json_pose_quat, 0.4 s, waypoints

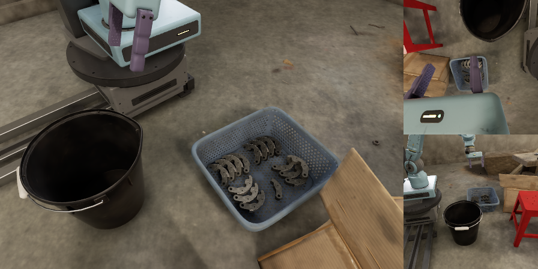R 488 -203 547, 0 -36 -93, -100 9 -3, 72. Camera 840 -323 743, -49 40 -77, 63 77 0
{"arm": {"position": [0.488, -0.203, 0.547], "rotation": [0.125, 0.662, -0.727, 0.136], "gripper": 0.072}}

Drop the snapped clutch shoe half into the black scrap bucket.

{"arm": {"position": [0.492, -0.190, 0.534], "gripper": 0.033}}
